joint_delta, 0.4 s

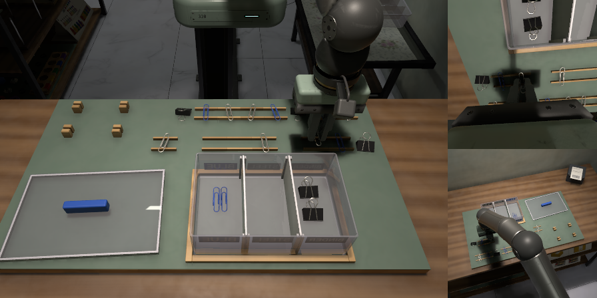R joints -19 46 2 83 -2 51 22, 602 213 61, -1 0 -100, 0 -100 0, 10. Torso joints 518. Camera 1021 41 519, -64 0 -77, 0 100 0

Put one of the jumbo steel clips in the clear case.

R557522499357501620438490
